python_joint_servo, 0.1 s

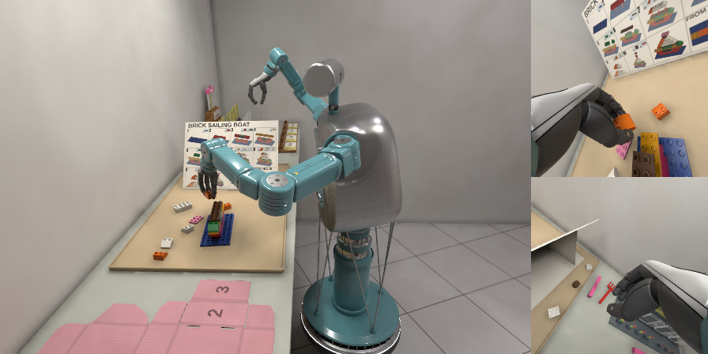R joints 131 70 -66 114 91 -110 49, 426 -349 324, -1 0 -100, 99 -14 -1, 16, tips 15 31 124, 21 63 125, 4 62 125. L joints 93 53 -70 102 88 -66 -1, 559 190 101, 1 0 -100, -65 76 -1, 27, tips 15 -25 125, 21 -66 125, 4 -67 125. Torso joints 217. Base. Camera 241 1240 617, 10 -91 -40, -100 -8 -5
right.servo_j([2.289, 1.216, -1.145, 1.983, 1.592, -1.925, 0.863])
right.gripper.move(0.016)
right.move_thumb(0.015, 0.031, 0.124)
right.move_index(0.021, 0.063, 0.125)
right.move_middle(0.004, 0.062, 0.125)
left.servo_j([1.627, 0.917, -1.229, 1.783, 1.529, -1.153, -0.015])
left.gripper.move(0.027)
left.move_thumb(0.015, -0.025, 0.125)
left.move_index(0.021, -0.066, 0.125)
left.move_middle(0.004, -0.067, 0.125)
torso.move(0.217)
base.move(0.000, 0.000, 0.000)

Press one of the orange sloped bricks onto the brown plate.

right.gripper.move(0.017)
right.move_middle(0.004, 0.063, 0.125)
left.servo_j([1.645, 0.961, -1.232, 1.871, 1.430, -1.171, 0.216])
left.gripper.move(0.012)
left.move_thumb(0.017, -0.042, 0.120)
left.move_index(0.020, -0.055, 0.122)
left.move_middle(0.004, -0.062, 0.123)
